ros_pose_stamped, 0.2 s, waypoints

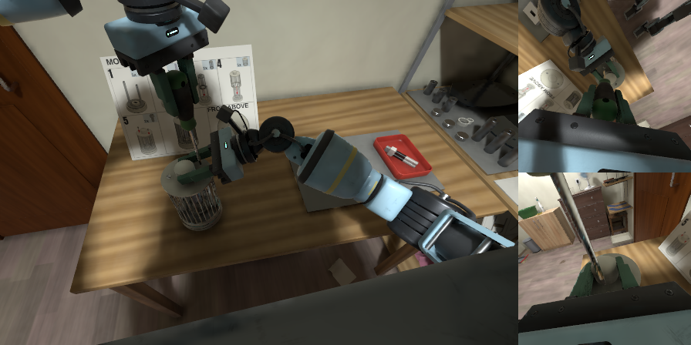R 511 74 946, 2 95 -31, 100 -3 -1, 40. L 510 38 1113, -1 0 -100, -64 77 0, 32. Base. Head -12 52. Camera 171 -16 1339, 60 -13 -79, -21 -98 0
right_pose: {position: {x: 0.5109, y: 0.0739, z: 0.9461}, orientation: {x: -0.582, y: -0.561, z: -0.419, w: 0.413}}
right_gripper: {position: 0.0402}
left_pose: {position: {x: 0.5101, y: 0.0378, z: 1.1133}, orientation: {x: 0.342, y: -0.940, z: -0.002, w: 0.003}}
left_gripper: {position: 0.0323}
base: {forward: 0.0000, left: 0.0000, turn_left: 0.000}
head: {pan: -0.209, tilt: 0.909}

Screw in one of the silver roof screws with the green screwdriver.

right_pose: {position: {x: 0.5112, y: 0.0738, z: 0.9456}, orientation: {x: -0.579, y: -0.563, z: -0.422, w: 0.411}}
right_gripper: {position: 0.0012}
left_pose: {position: {x: 0.5091, y: 0.0358, z: 1.1059}, orientation: {x: 0.659, y: -0.752, z: 0.005, w: 0.001}}
left_gripper: {position: 0.0002}
base: {forward: -0.0001, left: 0.0004, turn_left: 0.001}
head: {pan: -0.199, tilt: 0.907}
